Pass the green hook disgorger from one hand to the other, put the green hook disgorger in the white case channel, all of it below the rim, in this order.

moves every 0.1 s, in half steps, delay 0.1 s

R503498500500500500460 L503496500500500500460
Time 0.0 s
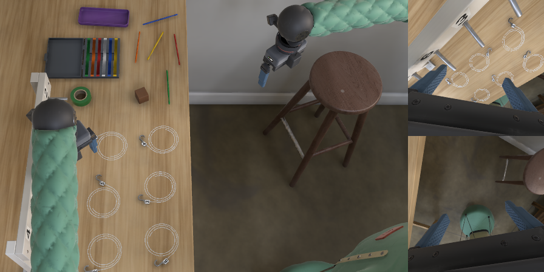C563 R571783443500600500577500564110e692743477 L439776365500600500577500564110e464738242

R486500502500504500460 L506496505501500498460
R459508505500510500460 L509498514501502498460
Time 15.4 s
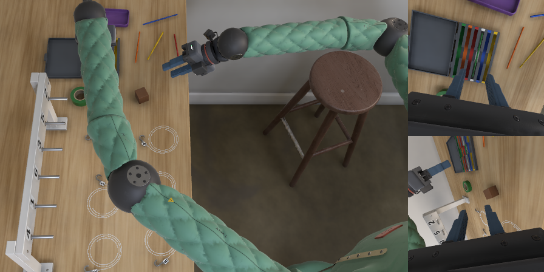C563 R493799452417555491555583506035e663779477 L441808475499597524600500506040e481750340

L502496497
hold
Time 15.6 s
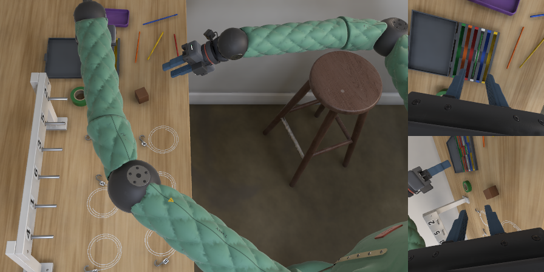C563 R493799452417555491555583506035e663779477 L441809475499597524600500506040e481750340

hold
hold
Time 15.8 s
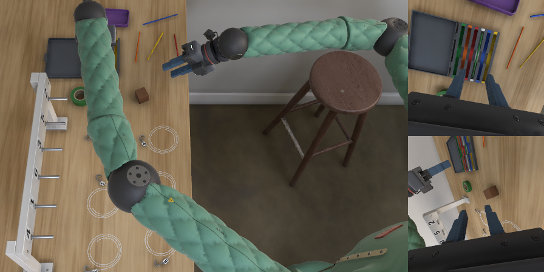C563 R493799452417555491555583506035e663779477 L441809475499597524600500506040e481750340

done
